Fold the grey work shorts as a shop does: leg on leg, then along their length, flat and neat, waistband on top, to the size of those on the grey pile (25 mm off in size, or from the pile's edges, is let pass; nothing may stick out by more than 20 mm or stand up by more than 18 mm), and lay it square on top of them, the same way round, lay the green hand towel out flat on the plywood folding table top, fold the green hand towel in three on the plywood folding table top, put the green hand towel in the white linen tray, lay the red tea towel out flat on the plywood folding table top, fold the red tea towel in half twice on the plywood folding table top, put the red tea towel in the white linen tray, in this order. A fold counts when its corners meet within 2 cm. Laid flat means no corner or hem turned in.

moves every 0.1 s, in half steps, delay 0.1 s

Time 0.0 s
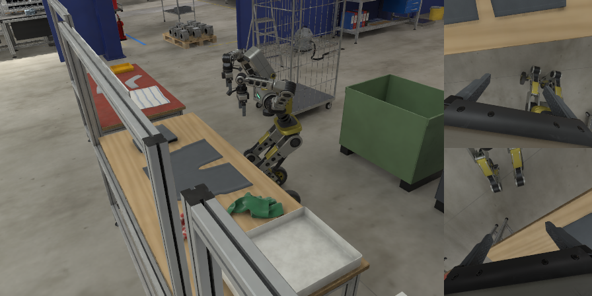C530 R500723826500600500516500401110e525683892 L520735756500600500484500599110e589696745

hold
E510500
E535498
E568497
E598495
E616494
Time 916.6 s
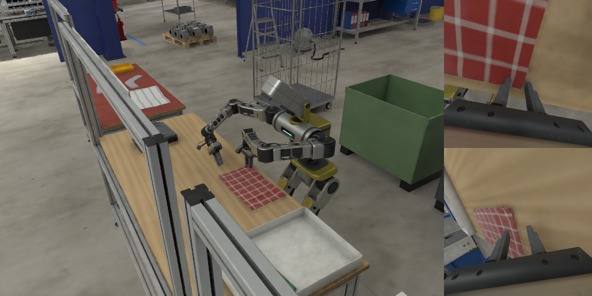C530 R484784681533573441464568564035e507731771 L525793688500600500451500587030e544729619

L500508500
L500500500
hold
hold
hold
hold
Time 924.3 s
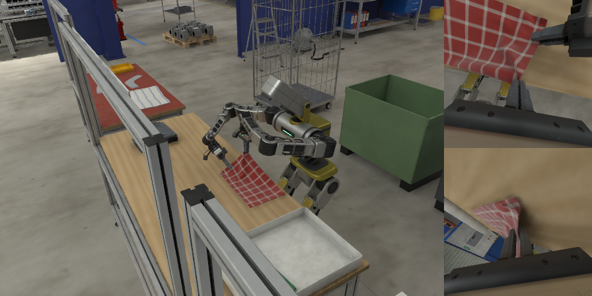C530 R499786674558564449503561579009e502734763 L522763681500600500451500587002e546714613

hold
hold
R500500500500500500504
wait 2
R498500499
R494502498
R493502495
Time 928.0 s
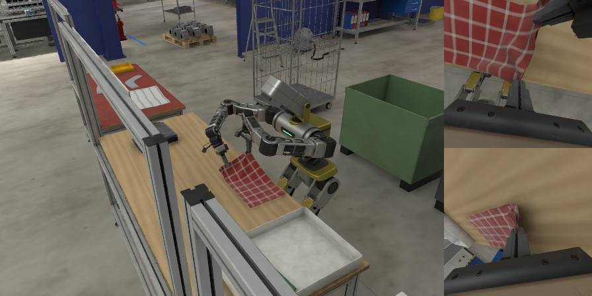C530 R495778667537586464476546585003e497725755 L526762680500600500452500588002e547713611

R506478485505496515500 L512496492
R506478485506498513500 L513498490
R508478486506498511500 L513498488
R508478484505496510500 L511496487
R508478484505496510500 L511496487
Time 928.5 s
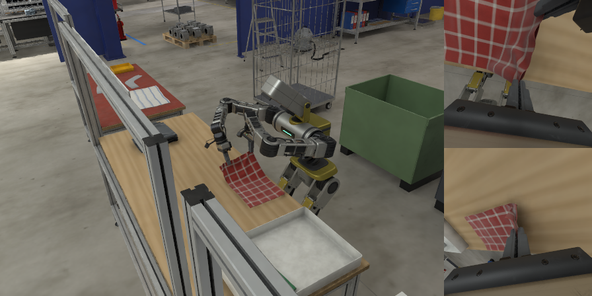C530 R497771663525592470468537587003e495720750 L529761677500600500453500588002e547713608

R507478483506498511500 L512496485500502500500
R507480481506498511500 L515496484
R509480482504496512500 L515496484
R509482482504496512500 L514496482
R509482482504498512500 L514496482
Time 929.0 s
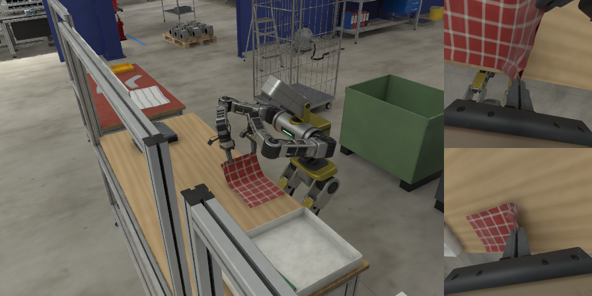C530 R499766658516596475461529587003e494715744 L533760673500600500454500589002e549712603

R510484480507498509500 L514496482500502500500
R512484479509498505500 L514496482
R512486479509500504500 L512496479
R511486478509500504500 L512496479
R511486478510500502500 L514496482502502501500
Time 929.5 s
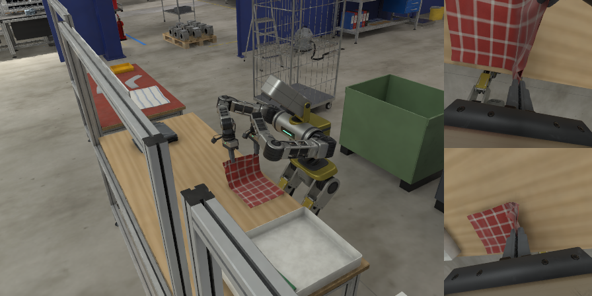C530 R502761653509598482458520589003e493709735 L536759668499600500455500589002e551712597

R513488477510500502500 L514496482
R513490477509500504500 L512498479
R512492479509500504500 L512498479
R507496488 L507498488
R501500496
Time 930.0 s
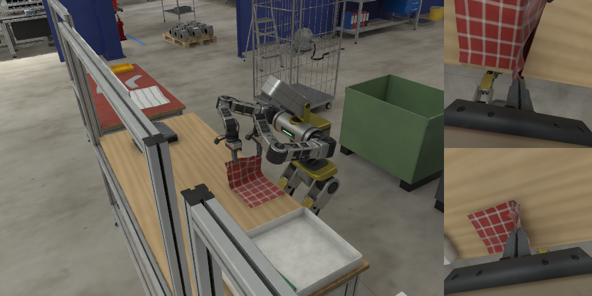C530 R506758647507599491458511590003e493705723 L540758662499600501456499590002e554712591

hold
hold
hold
R500500500
hold
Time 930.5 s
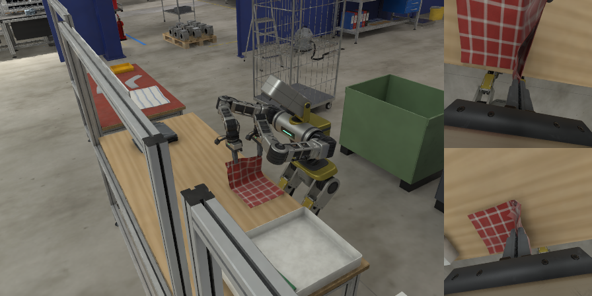C530 R506758646507599492458510590003e493705722 L540757662499600501456499590002e554712591

hold
hold
hold
R505500491504498501500 L505500491502500501500
R512500481506496500500 L511500483504498500500
